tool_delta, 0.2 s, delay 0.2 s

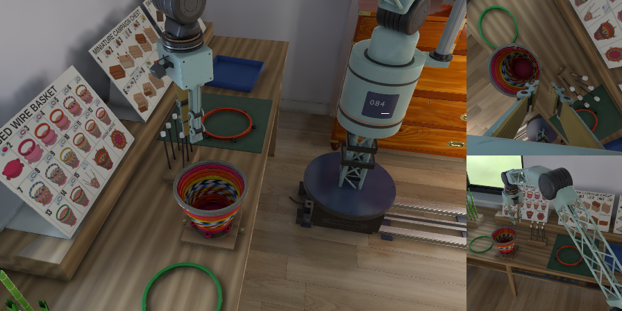R -108 578 760, 1 100 2, -56 -1 83, 27. Base. Camera 859, 0 66 75, 100 0 0

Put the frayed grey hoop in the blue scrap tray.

R512484551501502502500 B500500500
